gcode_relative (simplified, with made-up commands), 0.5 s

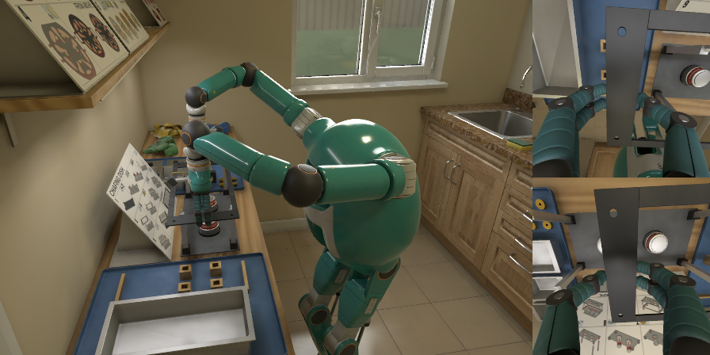R 429 -317 232, 1 1 -100, 24 97 1, 38, tips 0 -28 145, 12 27 146, -12 27 147. L 523 49 229, 1 0 -100, -24 -97 0, 38, tips 0 29 145, 12 -26 147, -12 -27 146. Base. Camera 722 940 775, -36 -83 -43, -91 41 -1

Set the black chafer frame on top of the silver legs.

T1 G91 G1 X-17.6 Y-68.0 Z-3.3 A-0.4 B-0.8 C0.1 S23.5
T2 G91 G1 X-18.3 Y-67.7 Z-2.0 A-0.1 B-0.6 C0.1 S23.3
